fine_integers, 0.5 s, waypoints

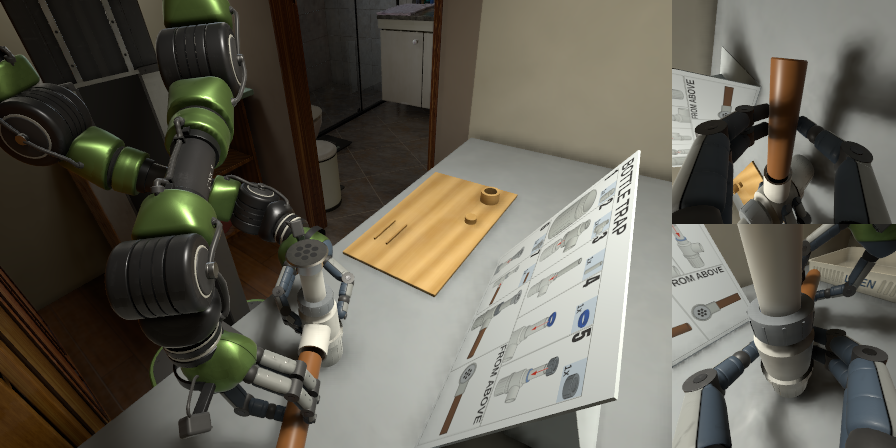R 518 113 86, 88 -34 -34, -36 -93 0, 49, tips 0 -32 145, 12 34 147, -12 34 146. L 628 11 90, 43 48 -77, -51 -58 -64, 24, tips 0 20 144, 12 -21 146, -12 -21 146. Base. Camera 890 -50 544, -70 40 -59, 55 83 -10
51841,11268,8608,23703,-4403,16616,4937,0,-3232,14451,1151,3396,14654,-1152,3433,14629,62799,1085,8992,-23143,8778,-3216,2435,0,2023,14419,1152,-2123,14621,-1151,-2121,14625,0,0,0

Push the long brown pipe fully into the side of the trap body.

51831,11244,8537,23702,-4420,16627,3469,0,-111,13348,1151,518,13768,-1151,555,13746,62748,1340,8969,-23138,8776,-3202,977,0,-800,13099,1151,547,13444,-1151,464,13532,16,7,0
